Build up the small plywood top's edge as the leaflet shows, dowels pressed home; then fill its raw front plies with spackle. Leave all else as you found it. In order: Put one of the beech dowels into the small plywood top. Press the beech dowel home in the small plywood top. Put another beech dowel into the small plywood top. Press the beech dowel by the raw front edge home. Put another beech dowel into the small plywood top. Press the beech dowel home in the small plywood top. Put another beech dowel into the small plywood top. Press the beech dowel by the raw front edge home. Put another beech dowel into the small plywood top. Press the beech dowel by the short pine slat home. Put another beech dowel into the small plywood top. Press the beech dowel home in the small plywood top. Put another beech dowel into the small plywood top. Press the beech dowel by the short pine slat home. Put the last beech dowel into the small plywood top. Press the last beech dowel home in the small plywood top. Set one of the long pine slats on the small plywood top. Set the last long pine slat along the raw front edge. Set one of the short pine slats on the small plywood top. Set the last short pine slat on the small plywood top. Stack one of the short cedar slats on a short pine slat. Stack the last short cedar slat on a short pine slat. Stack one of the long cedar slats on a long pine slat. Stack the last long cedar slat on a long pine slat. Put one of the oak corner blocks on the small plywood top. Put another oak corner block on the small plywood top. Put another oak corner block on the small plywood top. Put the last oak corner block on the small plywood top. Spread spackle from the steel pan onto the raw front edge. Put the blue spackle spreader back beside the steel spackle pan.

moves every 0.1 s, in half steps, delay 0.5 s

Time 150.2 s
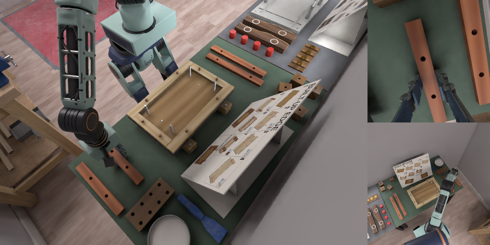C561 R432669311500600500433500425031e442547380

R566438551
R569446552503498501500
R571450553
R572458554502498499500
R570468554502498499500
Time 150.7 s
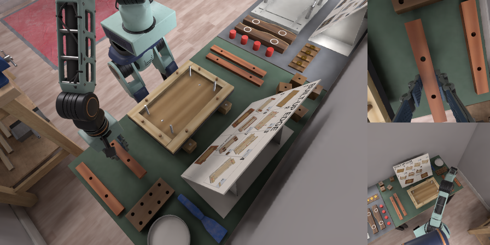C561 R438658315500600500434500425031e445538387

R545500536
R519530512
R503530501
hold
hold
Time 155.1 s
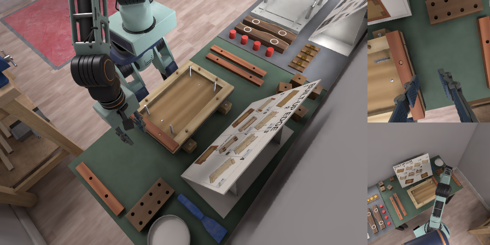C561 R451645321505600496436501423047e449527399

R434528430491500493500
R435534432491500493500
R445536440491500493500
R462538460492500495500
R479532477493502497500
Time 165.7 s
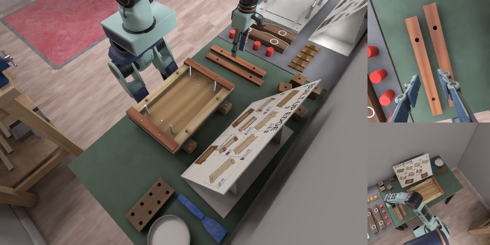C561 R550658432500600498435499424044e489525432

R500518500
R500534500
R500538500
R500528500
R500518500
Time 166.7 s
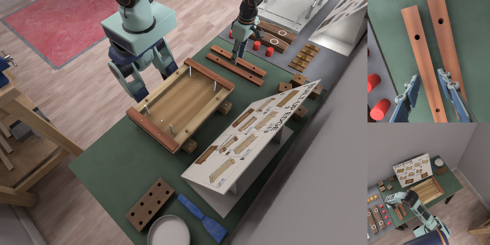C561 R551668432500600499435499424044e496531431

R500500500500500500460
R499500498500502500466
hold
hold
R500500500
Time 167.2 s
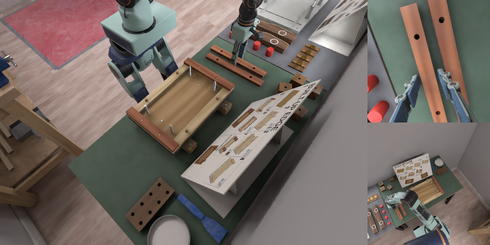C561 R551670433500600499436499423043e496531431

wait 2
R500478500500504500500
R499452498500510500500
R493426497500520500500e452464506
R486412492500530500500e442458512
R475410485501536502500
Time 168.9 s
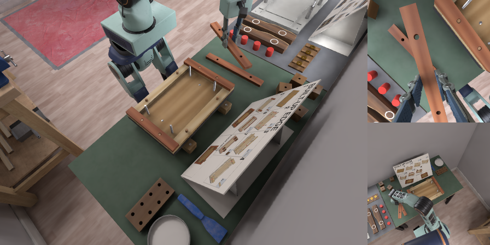C561 R535637423501600500407501464031e467514439

R415494448498538501500
R418494449499536503500
R418496449499536503500
R418496449499536503500
R418498449499536503500
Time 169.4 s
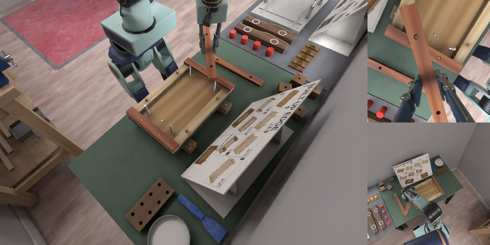C561 R513634409501600501400501498031e454510444

R418502449498536501500
R419510451498536501500
R427528456499536503500
R442546462499532503500
R468556477498520501500
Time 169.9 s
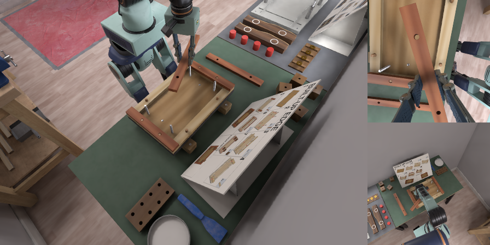C561 R490633395501600501406501533031e446509448

R489552493
R500532500498500501500
hold
hold
R501500502
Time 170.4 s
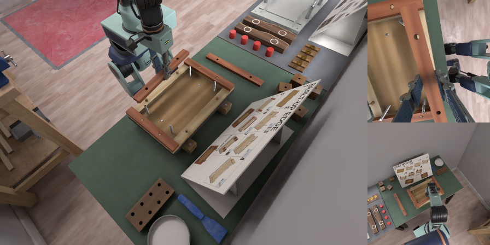C561 R471639383501600501422500562031e446509442

hold
R501504502
R502508499500502500500
R502510499
R500508500
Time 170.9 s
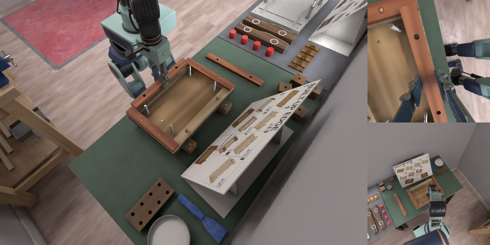C561 R469646382500600500424500565031e449511437

R500508500
R500510500
hold
R500502500
hold
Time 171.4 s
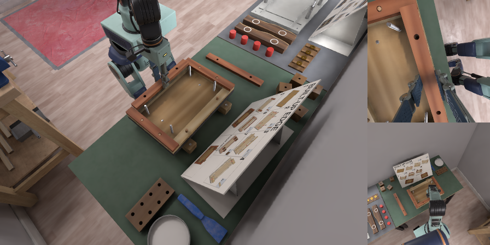C561 R469648382500600500424500565031e450511435

hold
R500506500
R500510500
R500512500
R500510500
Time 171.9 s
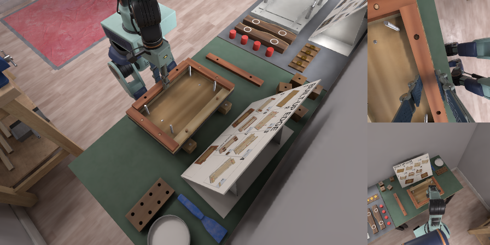C561 R469649382500600500424500565031e451511434

hold
R500504500
hold
hold
R500500500
hold
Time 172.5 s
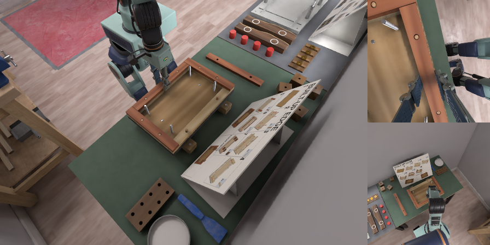C561 R469651382500600500424500565031e452512432

hold
hold
R500500500500500500513
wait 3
R500492500
R500474500500498500500
R510458505500492500500
R534454517500478500500
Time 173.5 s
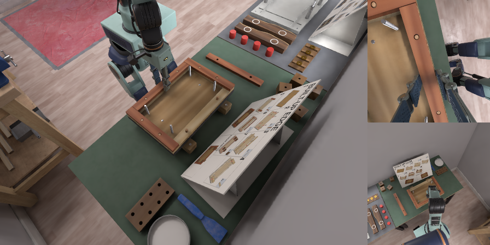C561 R469651382500600500424500565042e452512432

R556460527500468500503
R568472531501464502503
R572480534501464502500
R576486536502464499500
R574488537502464499500
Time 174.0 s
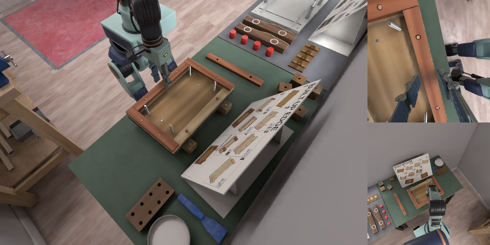C561 R470646383500600500423500563044e449511437

R576490536502464499500
R576490536501464497500
R576492536501464497500
R576492536502464499500
R574492534500464500500
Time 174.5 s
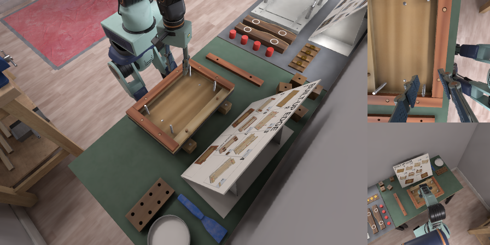C561 R488639391500600500406500535047e449510443

R573492536500464500500
R574492537502464499500
R576496536501462497500
R576506536501462497500
R574516537502464499500
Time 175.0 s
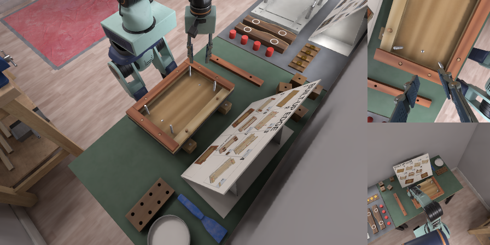C561 R508636401500600500400500501047e455510442

R569528533502464499500
R562542530499464498500
R549558524499464498500
R539570518502464499500
R528576511502464499500
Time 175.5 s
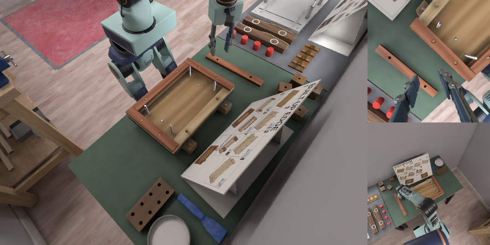C561 R528635411500600500406500467047e464513439

R516572507501468497500
R508560505501474497500
R501540502499482498500
hold
R498504501
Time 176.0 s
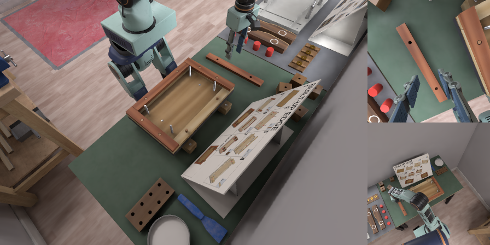C561 R543648418499600500422499437047e480520432

R500500500
hold
R500506500
R500522500
R500534500
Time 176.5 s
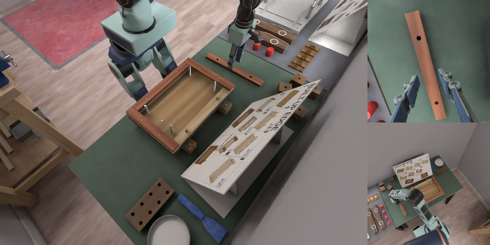C561 R545662419499600500437499422047e488526427

R500534500
R500526500
R500514500
R500506500
hold
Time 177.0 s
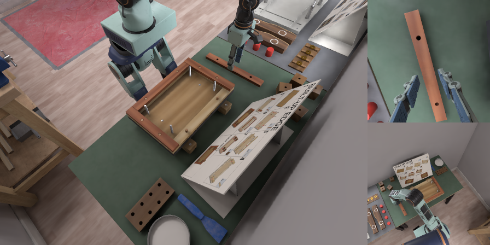C561 R545664419500600500437500422047e489527427

hold
R500500500500500500460
R500500500500500500460
R500500500500500500460
hold
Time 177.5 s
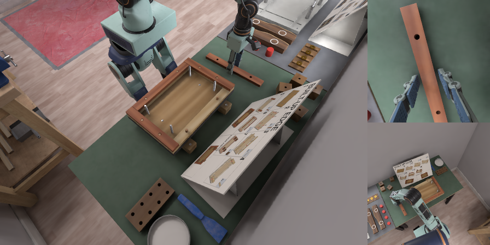C561 R545670419499600500437499422047e493530426

hold
hold
R500500500500500500460
R500500500500500500467
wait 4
R500480500500496500500
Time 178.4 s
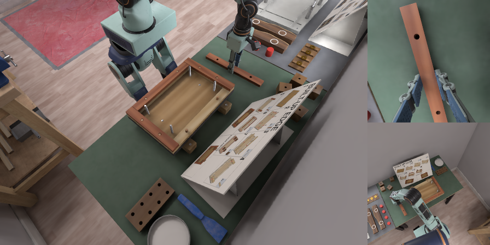C561 R545670419500600500437499422031e493530426

R499456498500490500500
R497434495500478500500
R494424490500468500500
R491420482500464500500
R486422473501464502500
R479432461501464502500
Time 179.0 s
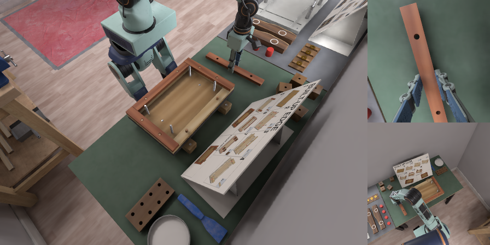C561 R545667419500600500439499421031e492529426

R475440450501464502500e452482489
R469452441500464500500
R465462435500464500500
R463474431500464500500
R464482428498464501500
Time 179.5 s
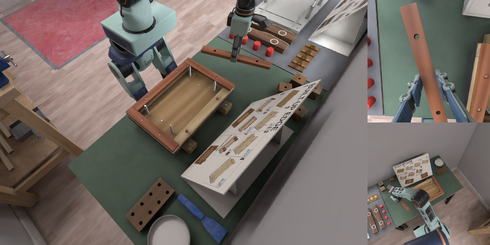C561 R543647415500600500465500406031e478521427

R461490428498464501500
R460494426498464501500
R460494426500464500500
R460494426500462500500
R460496426498462501500
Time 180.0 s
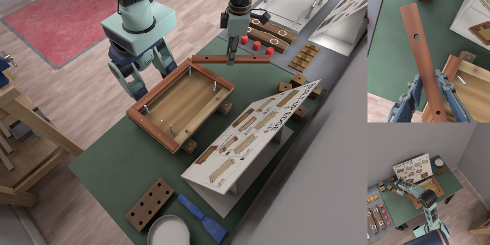C561 R534636398500600501499501400031e467517425

R462496425498464501500
R462496425498464501500
R460500426498464501500
R460504426498464501500
R461510428500464500500
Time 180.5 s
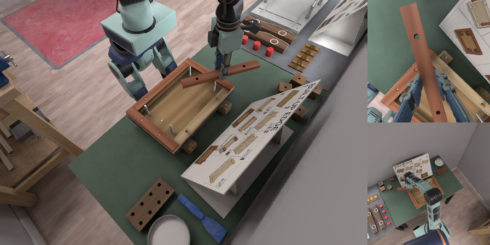C561 R523634378500600501534501406031e461518418

R466528436500464500500
R475544450498468501500
R486554473497482499500
R497550490497494499500e498520473
R500530500e498512485
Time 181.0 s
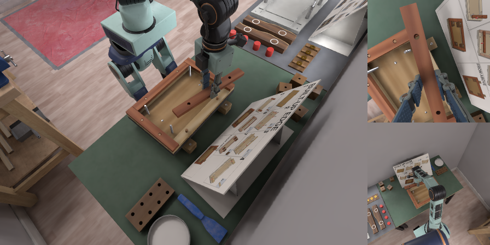C561 R513634357500600501564501423031e456521409

Re501504497
hold
hold
R500504500
R500508500502502499500
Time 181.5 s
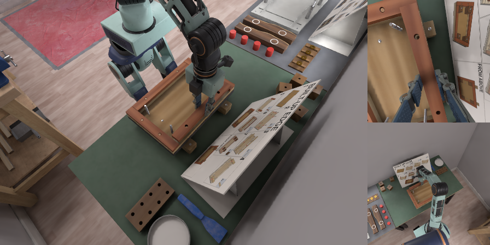C561 R508646348499600501577501436031e454528399

R500510500
R500510500500500500500
R500510500
R500510500
R500506500
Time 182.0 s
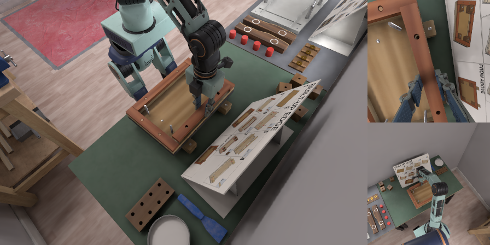C561 R508647349500600500577500436031e454529398

hold
R500500500
hold
hold
R500504500
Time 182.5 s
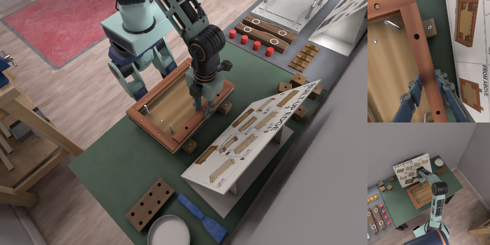C561 R508650349500600501577501436031e455530397

R500510500
R500512500
R500510500
R500506500
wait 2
R500500500
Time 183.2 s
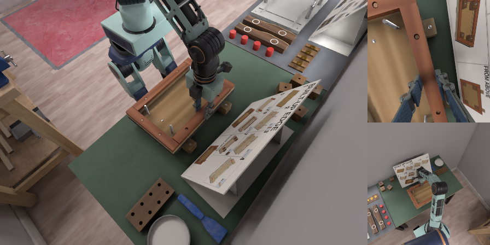C561 R508651349500600501577501436031e455531396

hold
hold
hold
R500500500500500500513
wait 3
R500492500500500500520
R500474500
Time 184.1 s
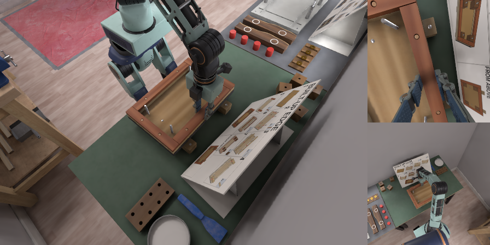C561 R508652349500600501577501436031e455531396

R509452504502506499500
R532436514503518498500
R557436524503528498500
R579454534502532496500
R589474540504532495500
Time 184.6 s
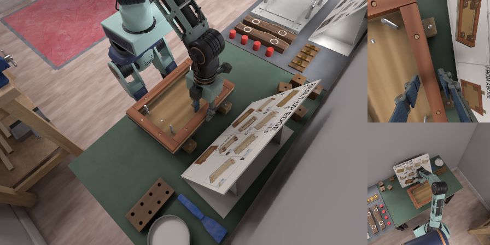C561 R508651349500600501577501436050e455531396

R594486539504530495500
R596494540504530495500
R597500542504530495500
R595502541501530495500
R595500541500530493500
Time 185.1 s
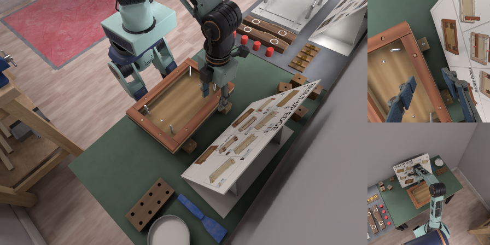C561 R520637353502600502564500423064e458527402

R597500542500532493500
R597502542501532495500
R597504542501530495500
R594506539500530493500
R594512539500530493500
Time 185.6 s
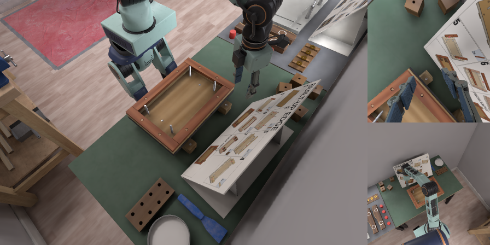C561 R546635364507600504539501408064e472530403

R591526539500530493500
R584544536498532492500
R571564529498532492500
R552572520499528494500
R527566510499522494500
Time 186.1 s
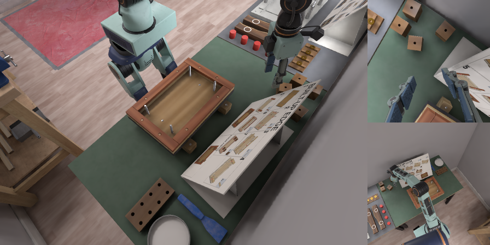C561 R572636376512599502511500401064e487537407

R508548502499514494500
R500522500
R499506498500502500500
hold
hold
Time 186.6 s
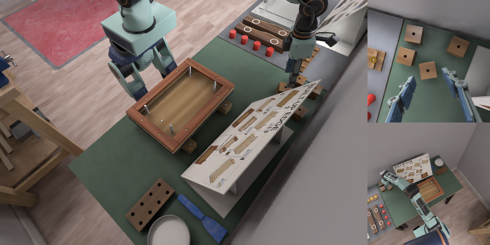C561 R592649385517599497482500402064e503548412

R497516499
R499528498
R499532498
R502524499
R500516500
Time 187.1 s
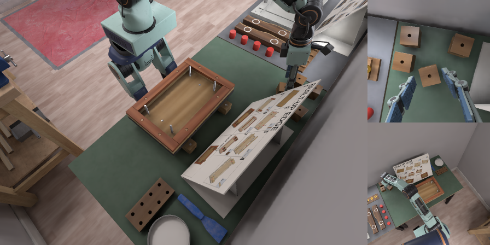C561 R594655385518598495475500403064e505549413

hold
R500502500
R500500500499500498460
R500500500500500500460
R500500500500500500460
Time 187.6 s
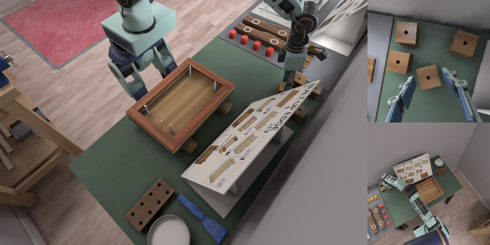C561 R593661385518598495475500403064e506552412

R500500500500500500460
R500500500500500500490
R500500500500500500490
R500500500500500500490
hold
